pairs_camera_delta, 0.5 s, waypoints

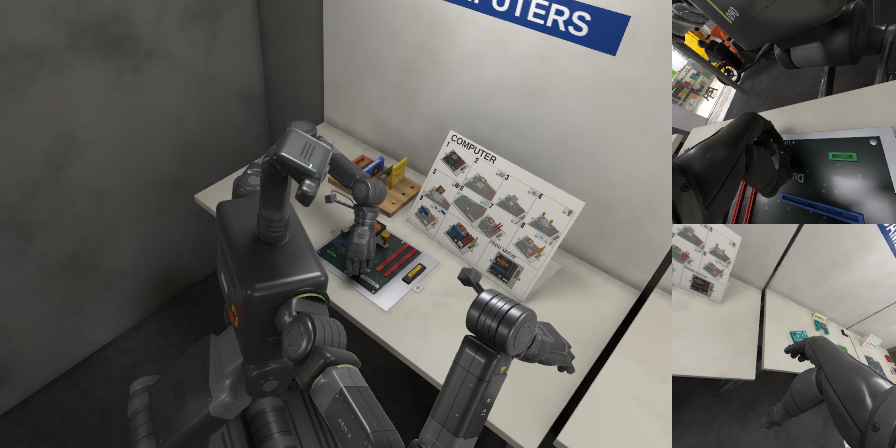R 311 236 879, -1 72 69, 93 -25 27, 96, tips 15 -12 123, 21 106 124, 4 106 125, -13 107 122, -28 104 102. L 48 125 1452, -1 72 69, 23 -67 71, 0, tips 17 -38 106, 19 -55 107, 6 -43 74, -10 -40 66, -21 -39 59. Base. Camera 1110, 1 -72 -69

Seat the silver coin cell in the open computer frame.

R: position x=+0 y=+0 z=+0 rotation rx=+0.0 ry=+0.1 rz=-0.1 | L: position x=+4 y=+3 z=-1 rotation rx=+0.1 ry=+0.0 rz=+0.1 grip=+1 thumb thumb_x=+0 thumb_y=+1 thumb_z=+1 index index_x=-1 index_y=-2 index_z=+2 middle middle_x=+0 middle_y=+0 middle_z=+0 ring ring_x=+0 ring_y=+0 ring_z=+0 little little_x=+0 little_y=+0 little_z=-1
